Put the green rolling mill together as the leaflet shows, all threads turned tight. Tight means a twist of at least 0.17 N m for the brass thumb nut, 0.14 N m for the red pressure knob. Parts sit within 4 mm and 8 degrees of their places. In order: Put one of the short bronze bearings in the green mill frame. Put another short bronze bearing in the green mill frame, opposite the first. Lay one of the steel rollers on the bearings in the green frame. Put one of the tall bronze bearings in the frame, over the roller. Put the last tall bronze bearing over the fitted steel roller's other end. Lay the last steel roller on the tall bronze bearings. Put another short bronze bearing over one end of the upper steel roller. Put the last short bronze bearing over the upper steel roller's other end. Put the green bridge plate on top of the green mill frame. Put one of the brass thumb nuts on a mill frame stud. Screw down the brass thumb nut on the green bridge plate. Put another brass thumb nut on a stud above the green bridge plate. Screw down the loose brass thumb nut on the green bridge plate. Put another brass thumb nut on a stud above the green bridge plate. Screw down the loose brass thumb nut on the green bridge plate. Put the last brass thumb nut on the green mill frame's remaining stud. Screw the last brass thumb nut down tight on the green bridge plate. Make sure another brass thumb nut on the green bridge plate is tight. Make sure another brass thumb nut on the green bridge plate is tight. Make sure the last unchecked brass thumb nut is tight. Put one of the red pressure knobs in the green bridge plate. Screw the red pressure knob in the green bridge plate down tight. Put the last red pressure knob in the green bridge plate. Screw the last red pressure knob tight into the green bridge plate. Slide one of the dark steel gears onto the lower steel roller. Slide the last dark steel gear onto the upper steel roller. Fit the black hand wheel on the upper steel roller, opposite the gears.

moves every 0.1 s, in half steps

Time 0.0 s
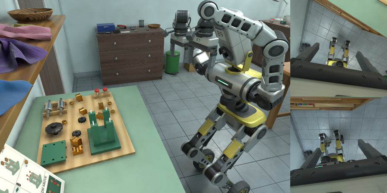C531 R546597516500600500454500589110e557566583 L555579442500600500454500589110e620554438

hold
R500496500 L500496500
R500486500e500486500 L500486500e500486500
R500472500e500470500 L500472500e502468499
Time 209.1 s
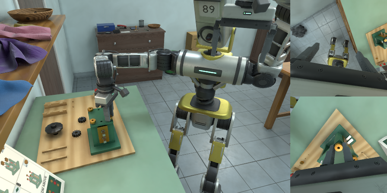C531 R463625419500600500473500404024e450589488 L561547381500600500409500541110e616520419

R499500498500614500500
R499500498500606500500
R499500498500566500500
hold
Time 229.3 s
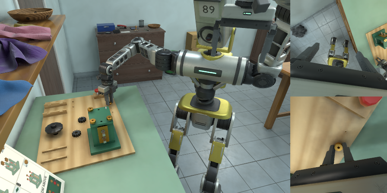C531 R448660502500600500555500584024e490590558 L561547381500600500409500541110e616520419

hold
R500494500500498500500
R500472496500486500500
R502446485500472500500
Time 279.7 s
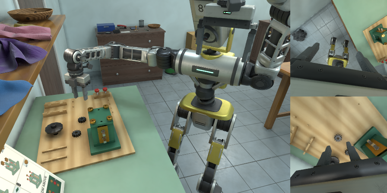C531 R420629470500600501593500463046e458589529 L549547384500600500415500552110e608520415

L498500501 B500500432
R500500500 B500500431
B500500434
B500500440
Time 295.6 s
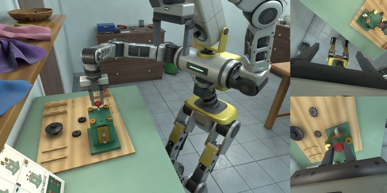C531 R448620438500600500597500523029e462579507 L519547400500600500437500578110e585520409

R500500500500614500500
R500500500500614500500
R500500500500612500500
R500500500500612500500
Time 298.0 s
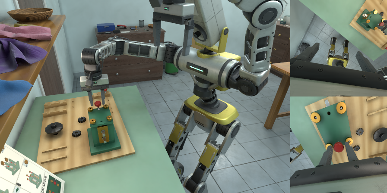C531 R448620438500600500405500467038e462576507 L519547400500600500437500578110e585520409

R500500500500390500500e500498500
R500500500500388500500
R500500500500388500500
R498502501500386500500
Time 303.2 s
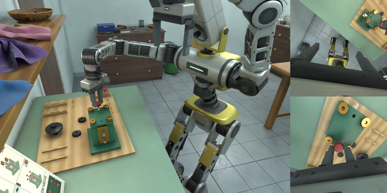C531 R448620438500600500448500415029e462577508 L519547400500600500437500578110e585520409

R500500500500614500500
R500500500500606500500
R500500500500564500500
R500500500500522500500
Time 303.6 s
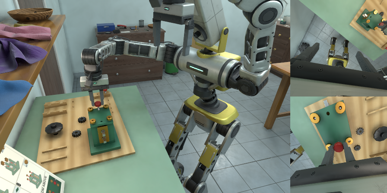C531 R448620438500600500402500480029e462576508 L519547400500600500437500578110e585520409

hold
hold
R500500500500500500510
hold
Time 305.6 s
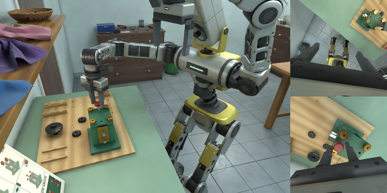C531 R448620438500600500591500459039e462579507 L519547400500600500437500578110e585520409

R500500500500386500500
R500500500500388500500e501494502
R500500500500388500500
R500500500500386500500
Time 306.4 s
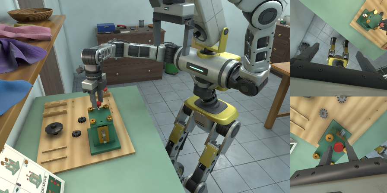C531 R448620438500600500526500597039e462580507 L519547400500600500437500578110e585520409

R500500500502386499500
R500500500502386499500
R500500500500386500500
R500500500500388500500
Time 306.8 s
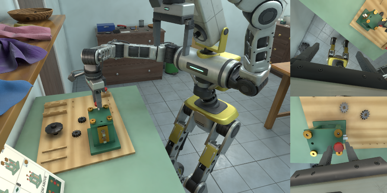C531 R448620438500600500451500587039e462581507 L519547400500600500437500578110e585520409

R500500500500396500462
R500500500500434500500
hold
hold
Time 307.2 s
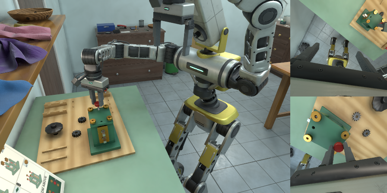C531 R448620438500600500410500543029e462581507 L519547400500600500437500578110e585520409

R500500500500508500500
R500500500500548500500
R500500500500592500500e501490502
R500500500500610500500
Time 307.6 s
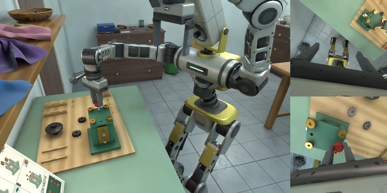C531 R448620438500600500431500573029e462580507 L519547400500600500437500578110e585520409

R500500500500612500500
R500500500500614500500
R500500500500614500500
R500500500500614500500
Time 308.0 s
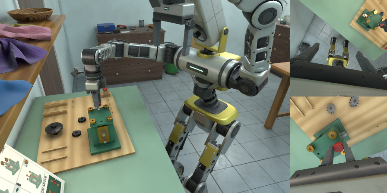C531 R448620438500600500511500599029e462580507 L519547400500600500437500578110e585520409

R500500500500614500500
R500500500500614500500
R500500500500614500500
R500500500500612500500
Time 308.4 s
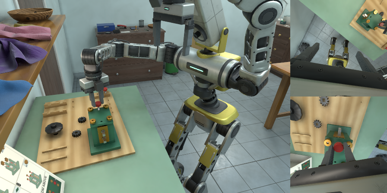C531 R448620438500600500583500556029e462580507 L519547400500600500437500578110e585520409

R500500500500612500500
R500500500500614500500e501492502
R500500500500614500500
R500500500500614500500
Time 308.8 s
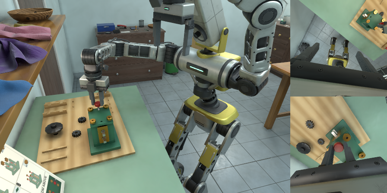C531 R448620438500600500596500473029e462579507 L519547400500600500437500578110e585520409

R500500500500614500500
R500500500500614500500
R500500500500614500500
R500500500500614500500
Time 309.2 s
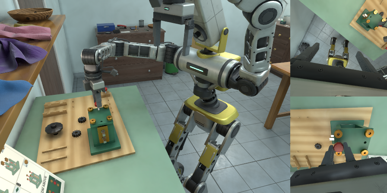C531 R448620438500600500541500409029e462578507 L519547400500600500437500578110e585520409

R500500500500614500500
R500500500500612500500e501490502
R500500500500612500500
R500500500500614500500
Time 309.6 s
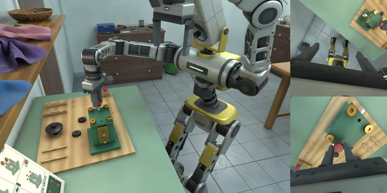C531 R448620438500600500457500410029e462577508 L519547400500600500437500578110e585520409

R500500500500614500500
R500500500500614500500
R500500500500606500500
R500500500500566500500
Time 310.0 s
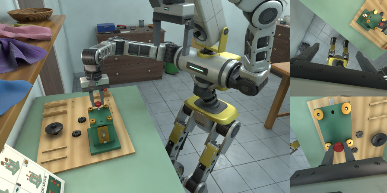C531 R448620438500600500407500464029e462576508 L519547400500600500437500578110e585520409

hold
hold
hold
R500500500500500500510
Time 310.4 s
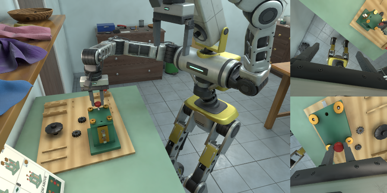C531 R448620438500600500402500482029e462576508 L519547400500600500437500578110e585520409

R500500500500500500509
hold
hold
R500500500500476500500
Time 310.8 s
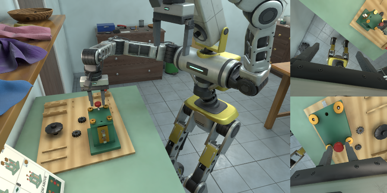C531 R448620438500600500402500480038e462576508 L519547400500600500437500578110e585520409

R500500500500430500500
R500500500500400500500
R500500500500392500500
R500500500500392500500
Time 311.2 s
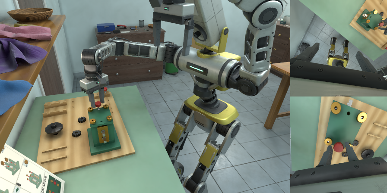C531 R448620438500600500441500419038e462577507 L519547400500600500437500578110e585520409

R500500500500392500500
R500500500501390502500e501496502
R500500500501390502500
R500500500500390500500
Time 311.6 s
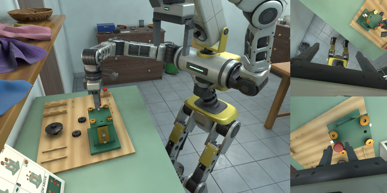C531 R448620438500600500511500401038e462577507 L519547400500600500437500578110e585520409

R500500500500392500500
R498500501500392500500
R500500500500390500500
R500500500500390500500
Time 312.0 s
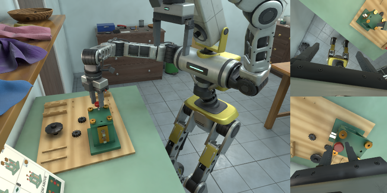C531 R448620438500600500587500450038e462579507 L519547400500600500437500578110e585520409

R500500500500392500500
R500500500502392499500
R500500500502390499500
R500500500500390500500
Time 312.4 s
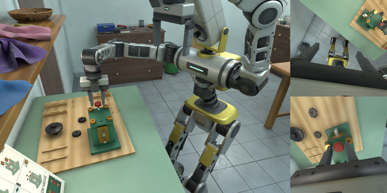C531 R448620438500600500595500531038e462580507 L519547400500600500437500578110e585520409

R500500500500392500500
R500500500500392500500
R500500500499390498500
R500500500500390500500e500496500
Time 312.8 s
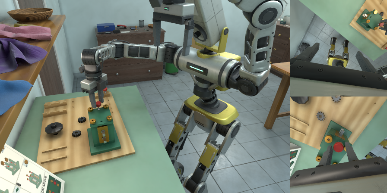C531 R448620438500600500540500591038e462581507 L519547400500600500437500578110e585520409

R500500500500392500500
R500500500500392500500
R500502500500390500500
R500500500500416500462
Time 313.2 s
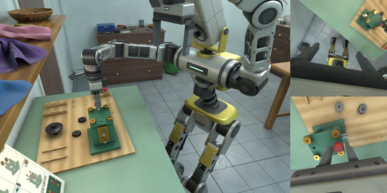C531 R448621438500600499462500592038e462581507 L519547400500600500437500578110e585520409

R500500500502460499500
hold
R500500500500500500500
R500500500
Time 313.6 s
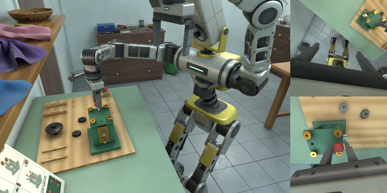C531 R448621438500600500453500588029e462581507 L519547400500600500437500578110e585520409

hold
hold
hold
R500500500500526500500
R500500500500574500500
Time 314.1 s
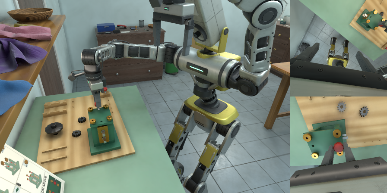C531 R448621438500600500468500595029e462581507 L519547400500600500437500578110e585520409

R500500500500604500500
R500500500500612500500
R500500500500614500500
R500500500500616500500e500494500
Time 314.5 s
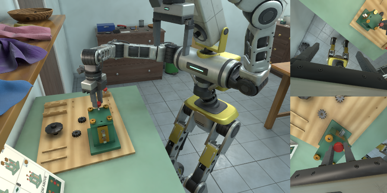C531 R448621438500600500551500586029e462581507 L519547400500600500437500578110e585520409

R500500500500616500500
R500500500501614502500
R500500500501614502500
R500500500500616500500
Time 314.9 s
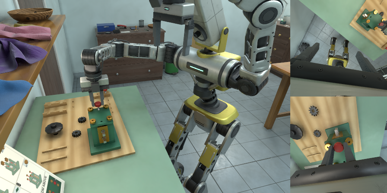C531 R448621438500600500596500527029e462580507 L519547400500600500437500578110e585520409

R500500500500616500500e501492502
R500500500500614500500
R500500500500614500500
R500500500501616502500
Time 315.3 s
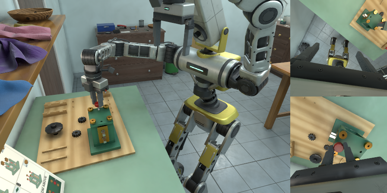C531 R448621438500600500575500434029e462579507 L519547400500600500437500578110e585520409

R500500500501590502500
R500500500500542500500
hold
hold
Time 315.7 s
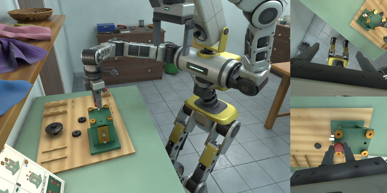C531 R448621438500600500552500415029e462579507 L519547400500600500437500578110e585520409

R500500500500526500500
R500500500500554500500
R500500500501562502500
R500500500500562500500
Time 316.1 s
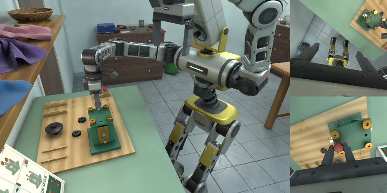C531 R448621438500600500517500402029e462578507 L519547400500600500437500578110e585520409

R500500500500564500500
R500500500500564500500
R500500500500564500500
R500500500500498500500
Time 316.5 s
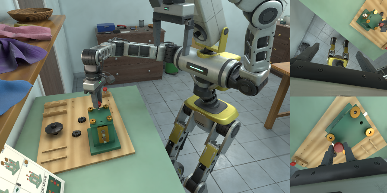C531 R448621438500600500476500403030e462578507 L519547400500600500437500578110e585520409

hold
hold
hold
hold
R500500500500524500500
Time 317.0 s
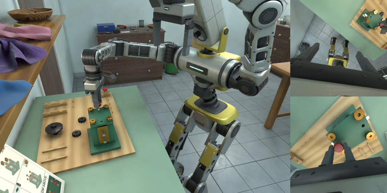C531 R448621438500600500486500401029e462578507 L519547400500600500437500578110e585520409

R500500500500550500500
R500500500500562500500
R500500500500558500500
R500500500500536500500
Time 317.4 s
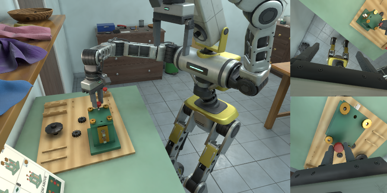C531 R448621438500600500451500413030e462578507 L519547400500600500437500578110e585520409

hold
hold
R500500500500504500510
R500500500500504500509
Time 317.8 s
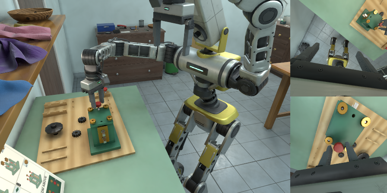C531 R448621438500600500445500416038e462578507 L519547400500600500437500578110e585520409

hold
hold
R500496500
R499478505500498500500
R498460515500496500500
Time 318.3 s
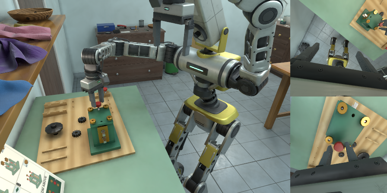C531 R448619438500600500445500416038e462577508 L519547400500600500437500578110e585520409

R493466551500492500500
R489484589500490500508
R486506612500488500500
R485522617500486500500
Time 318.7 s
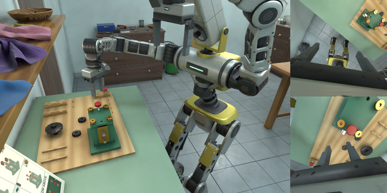C531 R446614452500600499451499413046e462578524 L519547400500600500437500578110e585520409

R486532616502484499500
R486534616502486499500
R486536616502486499500
R486538616502486499500
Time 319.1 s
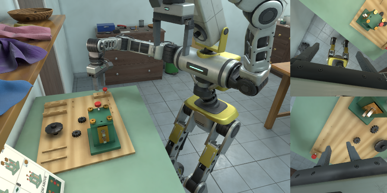C531 R442622481500600500462499408046e468583547 L519547400500600500437500578110e585520409

R485540614502486499500
R485540614500486500500
R485540614500486500500
R486540612502486499500
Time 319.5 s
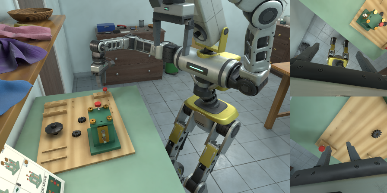C531 R439631507500600499472499404046e480587566 L519547400500600500437500578110e585520409

R486542607502486499500
R488544596500488500500
R493542565501492502500
R497536530501496502500
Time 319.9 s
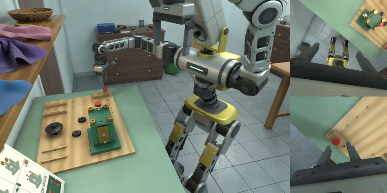C531 R437640526500600500480500402046e490588575 L519547400500600500437500578110e585520409

R498522508
hold
hold
hold
hold
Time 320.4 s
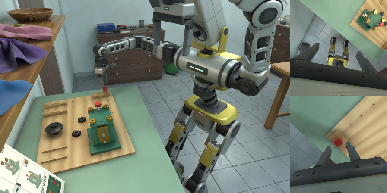C531 R437644528500600500481500402046e491588575 L519547400500600500437500578110e585520409

R504514500
R507530500
R504534500
R500532500
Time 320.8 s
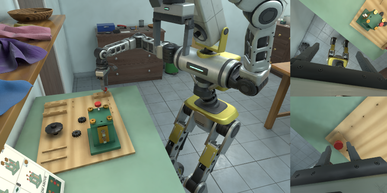C531 R438649528500600500481500402046e491588576 L519547400500600500437500578110e585520409

R500518500
R501506502499500498460
R500500500499500498460
R500500500500500500471
